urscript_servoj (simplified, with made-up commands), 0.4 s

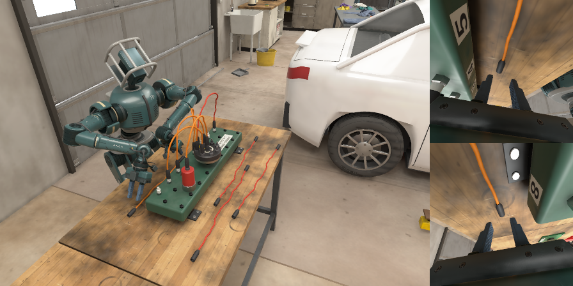R joints 116 50 -125 102 74 -90 -57, 496 -377 77, 16 -53 -83, 96 28 0, 36. L joints 107 -9 -111 76 118 -105 7, 378 -12 79, -19 51 -84, -94 -33 2, 36. Torso joints 340. Base. Camera 1467 -901 990, -57 63 -53, 75 66 -2
right: servoj([2.0160, 0.8747, -2.1815, 1.7824, 1.2910, -1.5719, -0.9894])
right: rq_move(172)
left: servoj([1.8673, -0.1587, -1.9331, 1.3281, 2.0610, -1.8322, 0.1271])
left: rq_move(172)
set_torso([0.340])
set_base([0.000, 0.000, 0.0000])

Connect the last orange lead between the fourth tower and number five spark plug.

right: servoj([2.0022, 0.8727, -2.1833, 1.7796, 1.2832, -1.5618, -0.9807])
left: servoj([1.8515, -0.1627, -1.9408, 1.3222, 2.0508, -1.8267, 0.1260])
